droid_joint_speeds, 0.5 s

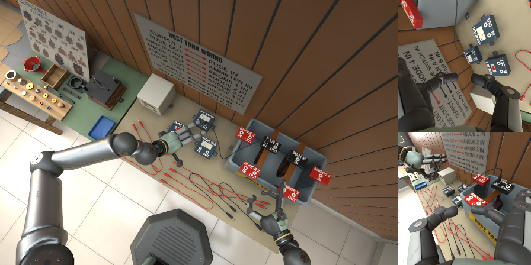R joints 3 60 -11 124 -36 0 152, 530 -160 1086, 55 75 -35, 79 -61 -5, 22, tips 0 -21 129, 23 99 133, 0 19 131, -23 103 129. L joints 43 52 -47 119 -62 -42 90, 589 185 1015, 63 -22 -74, -59 48 -65, 22, tips 0 20 129, 23 -103 129, 0 -19 130, -23 -103 129. Torso joints 821. Base. Camera 412 7 1969, 23 14 -96, 51 -86 -1

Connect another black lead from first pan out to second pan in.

[-0.02, 0.01, 0.02, -0.02, 0.01, 0.03, -0.01, 0.83, 0.000, 0.000, 0.000, 0.000, 0.000, 0.000, 0.000, 0.000, 0.000, 0.000, 0.000, 0.000, 0.02, -0.03, -0.01, 0.00, -0.03, -0.02, 0.02, 0.83, 0.000, 0.000, 0.000, 0.000, 0.000, 0.000, 0.000, 0.000, 0.000, 0.000, 0.000, 0.000, 0.000, 0.002, -0.100, 0.007]
